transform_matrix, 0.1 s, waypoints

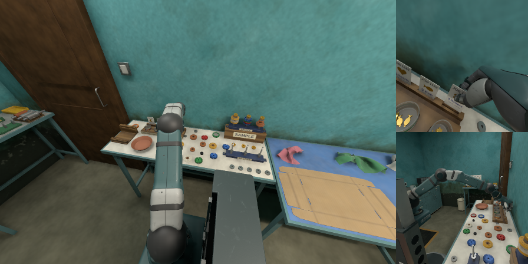R 263 -739 905, 24 -10 -96, -5 -99 9, 0, tips 15 41 124, 20 53 125, 4 53 125. Base. Head -79 39. Camera -44 88 1497, 14 -76 -63, -98 -19 0
matrix: 0.968 -0.055 0.244 0.263 -0.031 -0.995 -0.099 -0.739 0.248 0.088 -0.965 0.905; gripper: 0.000; thumb: 0.015 0.041 0.124; index: 0.020 0.053 0.125; middle: 0.004 0.053 0.125
base: 0.000 0.000 0.000
head: -1.385 0.685

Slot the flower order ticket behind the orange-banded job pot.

matrix: 0.966 -0.058 0.251 0.261 -0.033 -0.994 -0.102 -0.738 0.256 0.090 -0.963 0.901; thumb: 0.016 0.049 0.121; index: 0.021 0.049 0.124; middle: 0.004 0.049 0.124
head: -1.384 0.686
